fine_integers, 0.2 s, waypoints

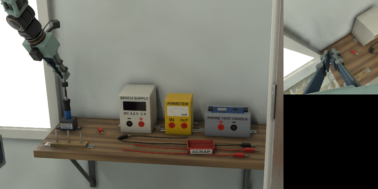R 667 19 211, 58 -14 -80, -22 -97 0, 9. Base. Camera -754 -712 664, 90 28 -33, 29 -96 -4
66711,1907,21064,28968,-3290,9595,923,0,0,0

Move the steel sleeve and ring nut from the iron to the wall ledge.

66129,1640,23464,28929,-3414,9582,624,-15,6,1
